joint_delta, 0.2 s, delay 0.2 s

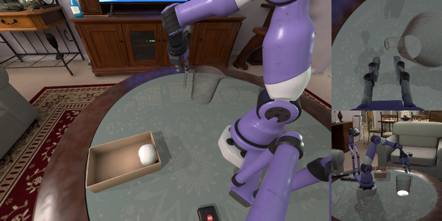R joints -10 18 100 52 50 -137, 329 -89 155, 8 -50 -86, -98 -22 3, 27. Camera 53 339 409, 46 -53 -71, -75 -66 0

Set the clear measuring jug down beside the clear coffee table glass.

R433498375703582330540
